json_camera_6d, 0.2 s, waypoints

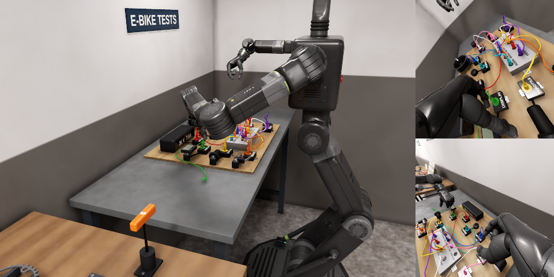R 155 -339 1761, 10 96 -24, -99 7 -14, 12, tips 15 28 124, 15 66 125, 6 43 74, -10 40 66, -21 39 59. L -27 -23 1450, 2 94 35, -23 34 -91, 45, tips 47 21 116, 19 -36 112, 6 -41 64, -10 -38 59, -21 -38 54. Base. Camera 1421, -2 -94 -35
{"right": {"position": [0.155, -0.339, 1.761], "rotation": [0.116, -0.255, -0.960, -0.988, 0.071, -0.138], "gripper": 0.012, "thumb": [0.015, 0.028, 0.124], "index": [0.015, 0.066, 0.125], "middle": [0.006, 0.043, 0.074], "ring": [-0.010, 0.040, 0.066], "little": [-0.021, 0.039, 0.059]}, "left": {"position": [-0.027, -0.023, 1.450], "rotation": [0.973, 0.061, -0.224, -0.231, 0.345, -0.910], "gripper": 0.045, "thumb": [0.047, 0.021, 0.116], "index": [0.019, -0.036, 0.112], "middle": [0.006, -0.041, 0.064], "ring": [-0.010, -0.038, 0.059], "little": [-0.021, -0.038, 0.054]}, "base": [0.000, 0.000, 0.000]}

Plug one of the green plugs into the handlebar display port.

{"right": {"position": [0.155, -0.339, 1.761], "rotation": [0.115, -0.254, -0.960, -0.988, 0.072, -0.138], "gripper": 0.012, "thumb": [0.015, 0.027, 0.124], "index": [0.015, 0.067, 0.125], "middle": [0.006, 0.043, 0.074], "ring": [-0.010, 0.040, 0.066], "little": [-0.021, 0.040, 0.059]}, "left": {"position": [-0.027, -0.023, 1.450], "rotation": [0.973, 0.061, -0.224, -0.231, 0.345, -0.910], "gripper": 0.044, "thumb": [0.057, 0.022, 0.113], "index": [0.019, -0.034, 0.108], "middle": [0.006, -0.041, 0.064], "ring": [-0.010, -0.038, 0.059], "little": [-0.021, -0.038, 0.055]}, "base": [0.000, 0.000, 0.000]}
